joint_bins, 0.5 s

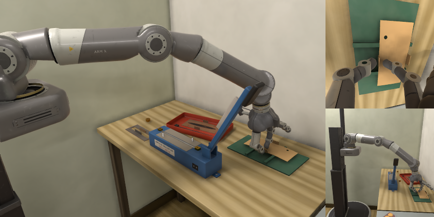R joints 31 85 -1 37 -5 55 -46, 758 -388 41, 22 -2 -98, 97 -9 22, 14, tips 0 -20 176, 30 125 157, 0 17 178, -30 124 157. Torso joints 885. Base. Camera -112 -789 593, 61 69 -38, 72 -68 -8

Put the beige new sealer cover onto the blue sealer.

128 130 128 126 128 128 128 8 128 132 128 128 128 128 128 124 128 128 128 128 128 128 128 128
